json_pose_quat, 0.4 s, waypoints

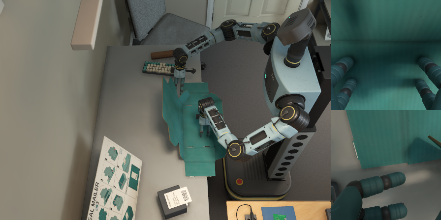R 527 -269 842, 2 11 -99, 13 99 11, 63, tips 19 16 115, 19 95 112, -19 92 115, -19 17 102. L 399 19 816, 1 0 -100, 0 100 0, 88, tips 19 52 131, 19 -53 131, -19 -52 131, -19 53 132. Base. Camera 530 951 2409, 4 -55 -83, -100 -1 -5
{"right": {"position": [0.527, -0.269, 0.842], "rotation": [0.005, 0.066, 0.996, 0.054], "gripper": 0.063, "thumb": [0.019, 0.016, 0.115], "index": [0.019, 0.095, 0.112], "middle": [-0.019, 0.092, 0.115], "ring": [-0.019, 0.017, 0.102]}, "left": {"position": [0.399, 0.019, 0.816], "rotation": [0.004, 0.002, 1.000, 0.001], "gripper": 0.088, "thumb": [0.019, 0.052, 0.131], "index": [0.019, -0.053, 0.131], "middle": [-0.019, -0.052, 0.131], "ring": [-0.019, 0.053, 0.132]}, "base": [0.000, 0.000, 0.000]}

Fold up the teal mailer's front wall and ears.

{"right": {"position": [0.472, -0.231, 0.849], "rotation": [0.013, 0.228, 0.972, 0.050], "gripper": 0.059, "index": [0.019, 0.093, 0.114], "middle": [-0.019, 0.092, 0.114]}, "left": {"position": [0.399, 0.022, 0.802], "rotation": [0.000, 0.002, 1.000, 0.003], "gripper": 0.087, "thumb": [0.018, 0.052, 0.131], "index": [0.019, -0.051, 0.132], "middle": [-0.019, -0.052, 0.132], "ring": [-0.019, 0.049, 0.132]}, "base": [0.000, 0.000, 0.001]}
